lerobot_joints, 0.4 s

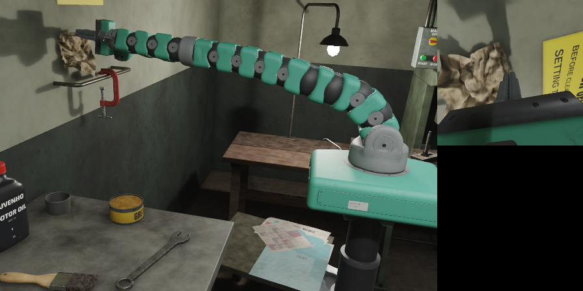R joints -88 25 1 3 15 -1 75, 93 998 1410, 8 99 8, 0 -8 100, 1. Torso joints 481. Camera -1177 220 1526, 92 20 -33, 23 -97 5
{"j1.pos": -88.5, "j2.pos": 25.3, "j3.pos": 1.2, "j4.pos": 2.7, "j5.pos": 14.9, "j6.pos": -0.6, "j7.pos": 74.6, "grip.pos": 1, "t1.pos": 481.2}

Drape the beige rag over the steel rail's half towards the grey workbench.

{"j1.pos": -83.3, "j2.pos": 24.3, "j3.pos": -2.3, "j4.pos": 5.9, "j5.pos": 16.1, "j6.pos": -2.1, "j7.pos": 75.5, "grip.pos": 0, "t1.pos": 481.2}
